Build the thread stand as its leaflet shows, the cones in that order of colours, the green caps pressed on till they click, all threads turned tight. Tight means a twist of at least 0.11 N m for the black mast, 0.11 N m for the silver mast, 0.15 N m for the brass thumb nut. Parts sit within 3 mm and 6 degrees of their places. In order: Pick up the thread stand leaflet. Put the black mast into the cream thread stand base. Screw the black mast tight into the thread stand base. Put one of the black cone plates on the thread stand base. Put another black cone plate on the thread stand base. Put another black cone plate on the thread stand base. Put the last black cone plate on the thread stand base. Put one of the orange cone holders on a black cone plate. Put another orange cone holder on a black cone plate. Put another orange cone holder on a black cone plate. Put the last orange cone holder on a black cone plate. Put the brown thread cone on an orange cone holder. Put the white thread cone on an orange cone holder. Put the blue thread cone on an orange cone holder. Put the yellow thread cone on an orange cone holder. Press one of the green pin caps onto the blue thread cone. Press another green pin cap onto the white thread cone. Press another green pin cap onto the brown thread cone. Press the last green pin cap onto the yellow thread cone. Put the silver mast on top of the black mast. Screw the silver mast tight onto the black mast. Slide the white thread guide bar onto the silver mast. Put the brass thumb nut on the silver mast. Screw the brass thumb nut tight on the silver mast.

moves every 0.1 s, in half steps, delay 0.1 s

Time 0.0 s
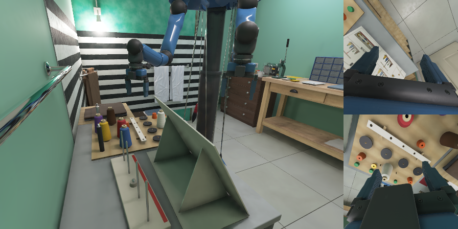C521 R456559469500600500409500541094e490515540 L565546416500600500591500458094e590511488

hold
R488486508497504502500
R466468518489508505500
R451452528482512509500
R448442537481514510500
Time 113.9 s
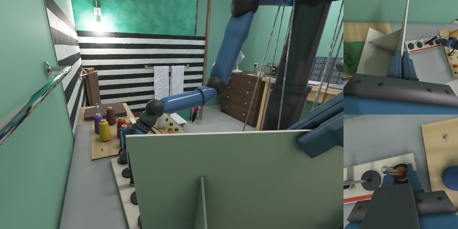C521 R451603397444579475459500591029e552542452 L535525292428569510496482598007e620521344

R500500503500500500515
hold
hold
hold
hold
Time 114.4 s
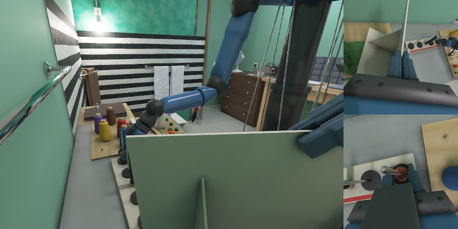C521 R451603397444579475459500591040e552542452 L535526292428569510496482598007e620521344

hold
hold
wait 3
R501498498
hold
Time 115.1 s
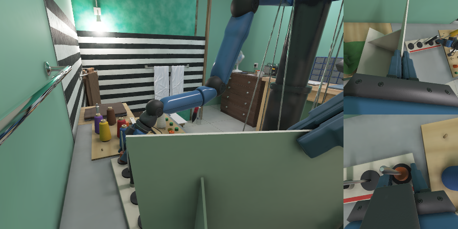C521 R451603397444579475459500591044e552542452 L535525292428569510496482598007e620521344

hold
hold
R521468512
R540440527
R538440554
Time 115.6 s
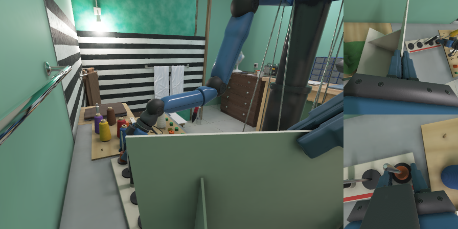C521 R453600398444579475459500591044e554543453 L535526292428569510496482598007e621521344

R528446580
R520452593
R515458599
R513458601
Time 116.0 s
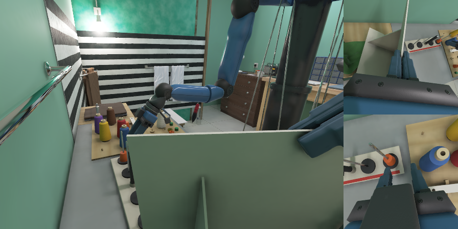C521 R460588413444579474459500591044e565546461 L536525292428568510496482598007e621521344

R515458599
R515458599
R515460602
R515470605
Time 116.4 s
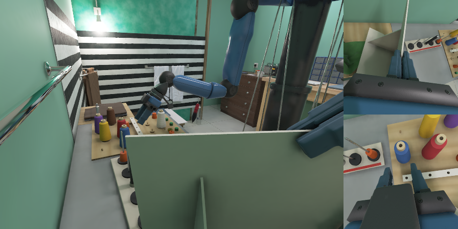C521 R463578435444579474459500591044e573547466 L535526292428569510496482598007e620521344

R514478607
R516490608
R514502609
R516514608
